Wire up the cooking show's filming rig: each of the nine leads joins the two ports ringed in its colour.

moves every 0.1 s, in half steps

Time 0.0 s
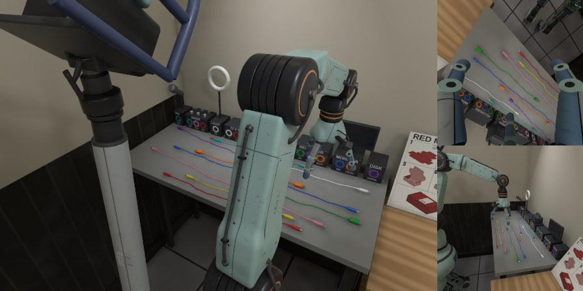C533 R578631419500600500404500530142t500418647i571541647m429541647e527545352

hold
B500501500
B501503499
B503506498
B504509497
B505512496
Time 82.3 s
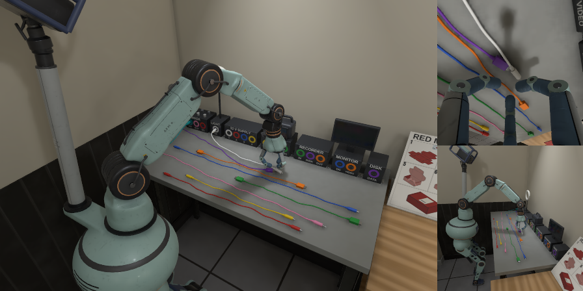C533 R559685490514599493598486488024t500477636i516509632m484509633e489576458

R504468495
R502482497
R501490498
R500494500
Rt500501500
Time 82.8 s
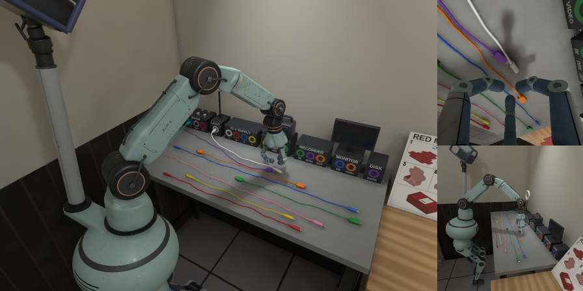C533 R560681489513599492598486488021t500481633i516509632m484509633e488574456

R500500500
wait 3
R500502500500498500500
R499502502500492500500
R500504503499486502500
R501506506498480503500
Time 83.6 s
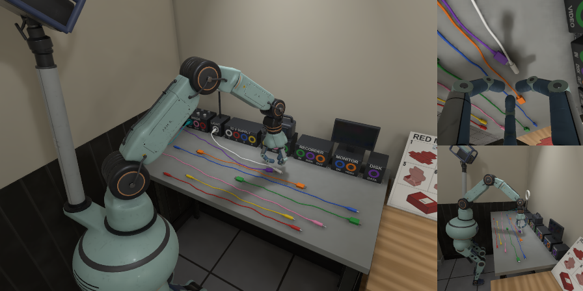C533 R560682489513599493599486494021t500482633i516509632m484509633e488574456

R501508506498476503500
R501508506498474503500
R499508504498474503500
R499508504498474503500
R501508506498472503500
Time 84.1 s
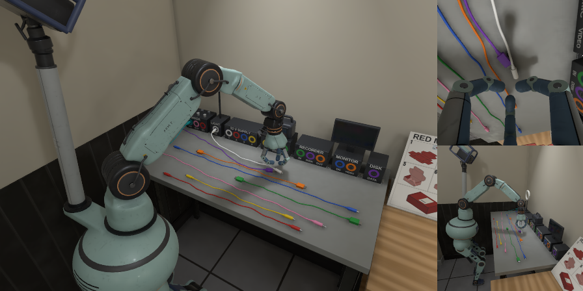C533 R560684491512599493598489517021t500482633i516509632m484509633e489576457

R501508506498472503500
R501508506498474503500
R501508506498474503500
R501508506498474503500
R498508506499474504500
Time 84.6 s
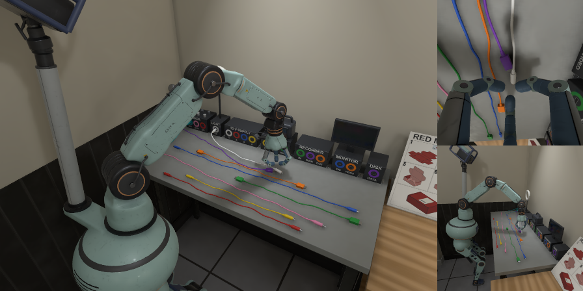C533 R560686492510599494590493542021t500482633i516509632m484509633e491578458

R498508506499474504500
R501508506498474503500
R501508506498472503500
R501508506499474502500
R501508506499474502500
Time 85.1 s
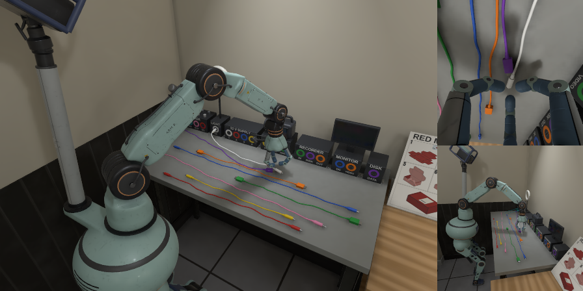C533 R560688494509599495577497564021t500482633i516509632m484509633e492580459

R501508506499474504500
R501508506499472504500
R501508506499472502500
R501506506499474502500
R499508504500476503500
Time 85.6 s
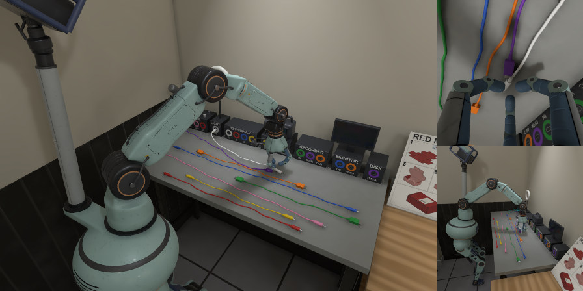C533 R560690495507600495558500581021t500482633i516509632m484509633e493582460

R499518504500480503500
R500528503499488502500
R499528502
R500520500
R500514500500500500500
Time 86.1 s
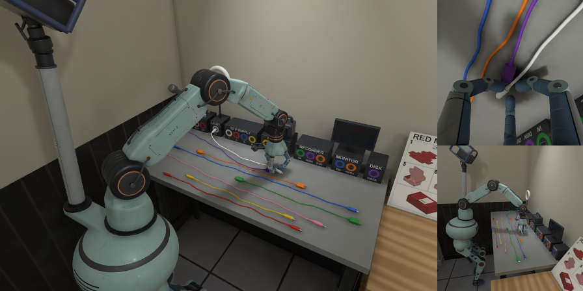C533 R560696496506600496549501587021t500482633i516509632m484509633e495586461

R500508500
hold
R500504500
Rt500498501
hold
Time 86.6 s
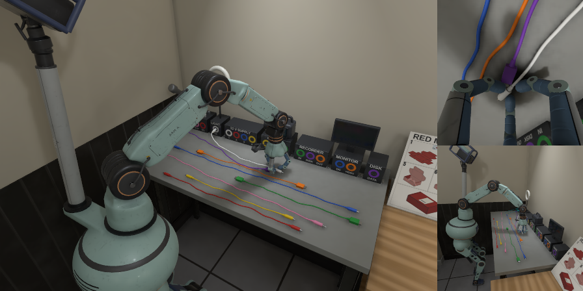C533 R560697496506600496549501587020t500483632i516509632m484509633e495586461

hold
Rt500498502
hold
Rt500503502i496498500m504497500
Rt500503501
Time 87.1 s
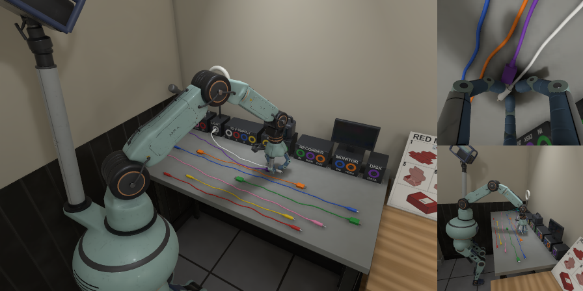C533 R560697496506600496549501587019t500483632i515509632m485509633e495586461

Rt500503501i496498500m504497500
Rt500503501i496497500m499500500
Rt500498501i495497500
hold
Ri495497499
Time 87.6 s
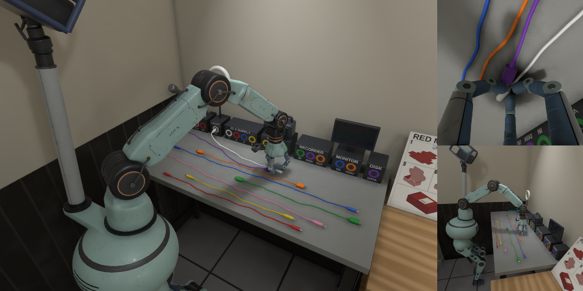C533 R560697496506600496549501587012t500486632i510506633m485509633e495586461

Ri495497499
Ri495497499
Ri495497499
Ri495497499
R498502499t500499501
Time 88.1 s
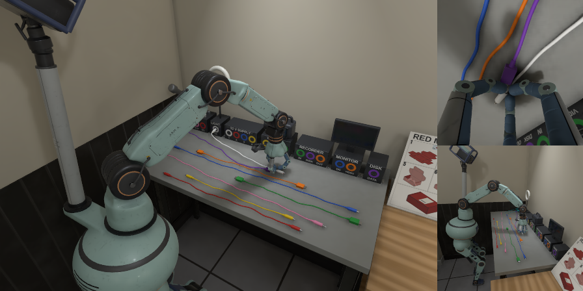C533 R560697496506600496549501587009t500485631i504503633m485508633e495586461

Rm501500499
Rt500509495i488492489m514492490
Rt500518487i479487474m525486477
Rt500523481i474484463m529483468
Rt500519486i476486470m525486475
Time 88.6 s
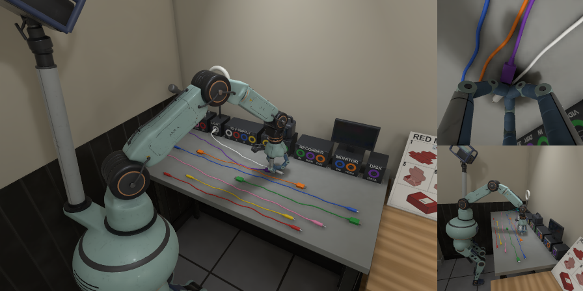C533 R560697496506600496549501587000t500490629i500500629m491504629e495586461

Rt500501503i500500503m501500503
Rt500502503i504502503m502500503
R500496500m503499502
R500492500t500504501i502501500
R500482500t500505500m505497499
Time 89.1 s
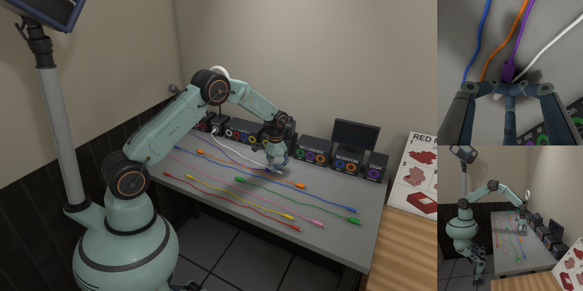C533 R560696496506600496549501587000t500491633i504503634m491505634e495585461

R500470500t500503498i497497497m504497497
R500454500t500513490i483489484m517490485
R500442500t500521480i474484468m527484469
R500440500t500524476i471482460m530483461
R500446500t500523477m530484462
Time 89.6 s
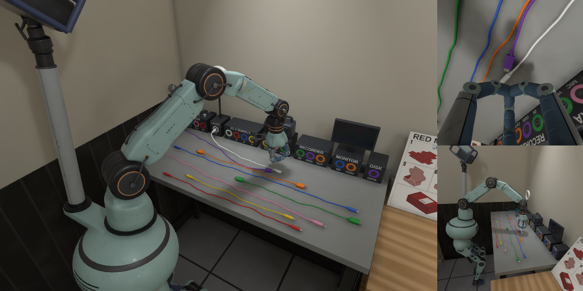C533 R560683496506600496549501587000t500494632i503503632m493502632e491579459

R503460500t500521479i473484464m528485465
R501474498t500518483i476486471m524487472
R500486500t500514487i480489477m520489478
R500492500t500510490i484491483m516491483
R500496500t500506494i488494489m511494489
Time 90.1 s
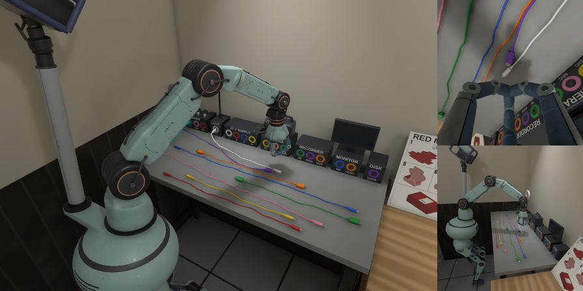C533 R560677496506600496549501587000t500493631i503503632m493502632e490576458

Rt500502497i494498494m506497494
Rt500498500i499502499m500500499
Rt500498500i500502499m499500499
hold
Ri499500499
Rt500500501i502501501m500501501
hold
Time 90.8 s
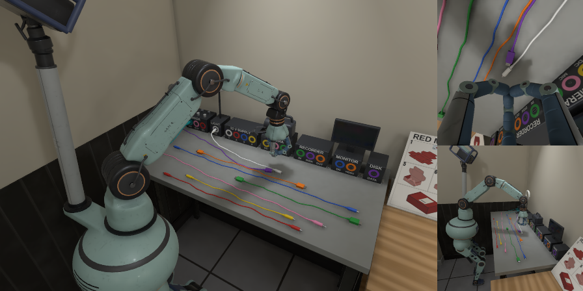C533 R560676496506600496549501587002t500490631i504505631m490502631e490576458

Rt500491501i512507501m491506501
Rt500490501i512507501
Rm493505500
Rt500497500i504502500
Ri501499500
